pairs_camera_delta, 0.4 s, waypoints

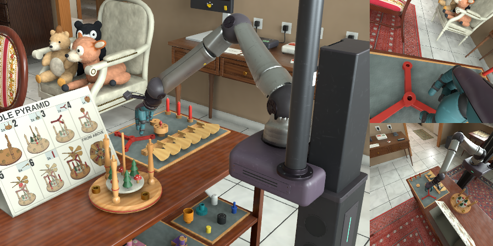R -177 25 1770, -13 93 35, -34 -38 86, 18, tips 15 24 124, 15 70 125, 7 43 74, -9 40 66, -21 39 60. Base. Camera 790, 1 -92 -40

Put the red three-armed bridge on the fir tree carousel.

position x=-8 y=+27 z=+9 grip=+1 thumb thumb_x=+0 thumb_y=+0 thumb_z=+0 index index_x=+0 index_y=+0 index_z=+0 middle middle_x=+0 middle_y=+0 middle_z=+0 ring ring_x=+0 ring_y=+0 ring_z=-1 little little_x=+0 little_y=+0 little_z=+0 | base forward=+0 left=+0 turn_left=+0.0
